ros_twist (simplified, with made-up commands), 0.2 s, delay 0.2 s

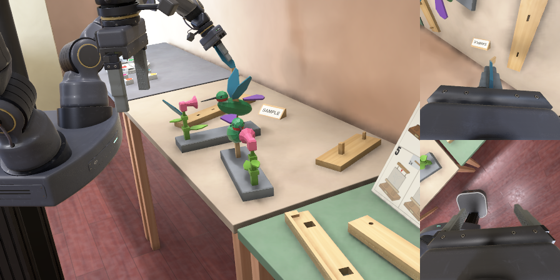R 406 -330 401, 0 0 -100, 0 -100 0, 110. L 418 682 209, 54 -13 -83, -62 61 -50, 4. Base. Camera 696 -1084 633, -20 90 -39, 98 17 -10

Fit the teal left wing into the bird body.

right_twist: {linear: {x: 0.000, y: -0.002, z: 0.000}, angular: {x: 0.00, y: 0.00, z: 0.00}}
right_gripper: {position: 0.110}
left_twist: {linear: {x: 0.048, y: -0.199, z: 0.106}, angular: {x: 0.25, y: 0.29, z: -0.88}}
left_gripper: {position: 0.000}
cmd_vel: {linear: {x: 0.000, y: 0.000}, angular: {z: 0.00}}
